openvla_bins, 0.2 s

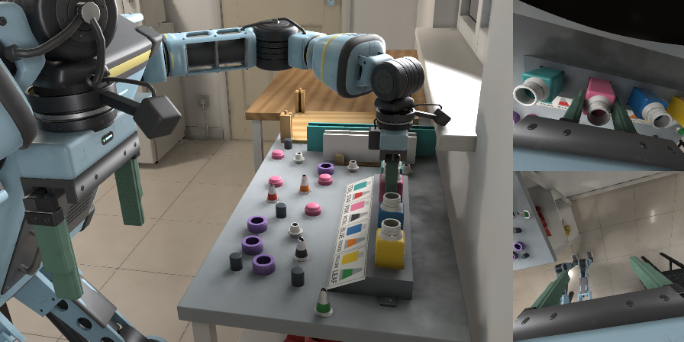R -141 68 466, 5 91 41, -23 41 -88, 110. L 259 27 971, 5 92 40, -24 40 -89, 43. Base. Camera 515, -5 -91 -41

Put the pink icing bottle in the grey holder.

128 128 128 128 128 128 255 129 132 131 128 128 128 87 128 128 128
